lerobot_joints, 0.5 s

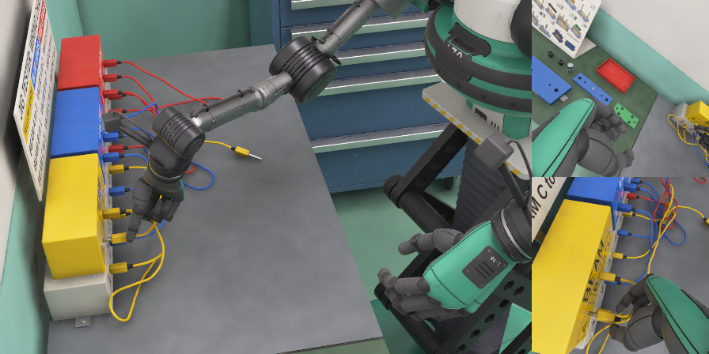R joints 52 5 -35 66 7 -98 154, 643 -122 114, 58 24 -78, -35 -79 -50, 8, tips 13 31 124, 16 64 125, 7 45 63, -10 43 56, -22 42 51. L joints 53 112 -52 127 119 -35 63, 421 304 318, 14 -81 -57, -81 -42 40, 25, tips 15 -26 124, 21 -67 126, 4 -67 125, -12 -68 122, -27 -69 109. Torso joints 272. Base. Camera 805 795 939, -32 -71 -62, -90 43 -3
{"right_j1.pos": 52.3, "right_j2.pos": 5.1, "right_j3.pos": -35.2, "right_j4.pos": 66.3, "right_j5.pos": 6.8, "right_j6.pos": -98.4, "right_j7.pos": 154.0, "right_grip.pos": 9, "right_thumb_x.pos": 13.3, "right_thumb_y.pos": 31.2, "right_thumb_z.pos": 124.4, "right_index_x.pos": 15.7, "right_index_y.pos": 64.3, "right_index_z.pos": 125.3, "right_middle_x.pos": 6.6, "right_middle_y.pos": 44.7, "right_middle_z.pos": 63.1, "right_ring_x.pos": -9.8, "right_ring_y.pos": 42.7, "right_ring_z.pos": 55.9, "right_little_x.pos": -22.2, "right_little_y.pos": 42.2, "right_little_z.pos": 50.6, "left_j1.pos": 53.0, "left_j2.pos": 112.1, "left_j3.pos": -52.1, "left_j4.pos": 126.7, "left_j5.pos": 118.7, "left_j6.pos": -35.4, "left_j7.pos": 63.2, "left_grip.pos": 26, "left_thumb_x.pos": 15.3, "left_thumb_y.pos": -26.4, "left_thumb_z.pos": 124.3, "left_index_x.pos": 21.0, "left_index_y.pos": -66.5, "left_index_z.pos": 125.6, "left_middle_x.pos": 4.1, "left_middle_y.pos": -66.9, "left_middle_z.pos": 125.4, "left_ring_x.pos": -12.4, "left_ring_y.pos": -67.6, "left_ring_z.pos": 121.6, "left_little_x.pos": -27.4, "left_little_y.pos": -69.4, "left_little_z.pos": 109.4, "t1.pos": 271.8, "forward.pos": 0.0, "left.pos": 0.0, "turn_left.pos": 0.0}

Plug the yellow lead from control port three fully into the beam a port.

{"right_j1.pos": 48.5, "right_j2.pos": 6.6, "right_j3.pos": -36.2, "right_j4.pos": 72.3, "right_j5.pos": 4.1, "right_j6.pos": -97.6, "right_j7.pos": 157.5, "right_grip.pos": 7, "right_thumb_x.pos": 15.1, "right_thumb_y.pos": 32.9, "right_thumb_z.pos": 124.4, "right_index_x.pos": 15.4, "right_index_y.pos": 62.3, "right_index_z.pos": 125.3, "right_middle_x.pos": 6.6, "right_middle_y.pos": 43.2, "right_middle_z.pos": 74.0, "right_ring_x.pos": -9.7, "right_ring_y.pos": 40.5, "right_ring_z.pos": 66.1, "right_little_x.pos": -20.7, "right_little_y.pos": 38.7, "right_little_z.pos": 59.3, "left_j1.pos": 53.0, "left_j2.pos": 112.1, "left_j3.pos": -52.1, "left_j4.pos": 126.7, "left_j5.pos": 118.7, "left_j6.pos": -35.3, "left_j7.pos": 63.2, "left_grip.pos": 27, "left_thumb_x.pos": 15.3, "left_thumb_y.pos": -26.5, "left_thumb_z.pos": 124.4, "left_index_x.pos": 20.9, "left_index_y.pos": -66.5, "left_index_z.pos": 125.6, "left_middle_x.pos": 4.1, "left_middle_y.pos": -67.3, "left_middle_z.pos": 125.4, "left_ring_x.pos": -12.4, "left_ring_y.pos": -67.5, "left_ring_z.pos": 121.7, "left_little_x.pos": -27.3, "left_little_y.pos": -69.8, "left_little_z.pos": 109.4, "t1.pos": 271.8, "forward.pos": 0.0, "left.pos": 0.0, "turn_left.pos": 0.0}
